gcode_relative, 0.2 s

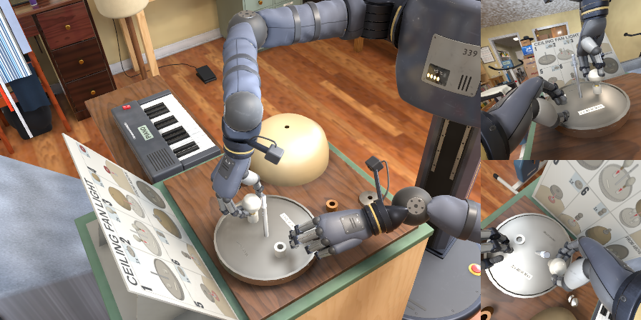R 602 -184 96, -39 9 -91, 89 -20 -40, 34, tips 14 22 124, 24 71 126, 6 71 125, -10 40 63, -21 39 56. L 588 -58 60, 31 -60 -74, -83 21 -52, 19, tips 15 -30 124, 24 -64 125, 6 -64 125, -10 -40 66, -22 -39 59. Camera 1018 266 778, -49 -55 -67, -68 73 -9

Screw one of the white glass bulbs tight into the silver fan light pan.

T1 G91 G1 X-0.2 Y-1.1 Z-0.4 A-0.3 B0.1 C-24.4 S19.0
T1 M100 (ring) 0.0 -0.1 -1.4
T1 M100 (little) 0.4 0.5 -1.1
T2 G91 G1 X0.0 Y0.0 Z0.0 A0.0 B0.0 C0.0 S38.2
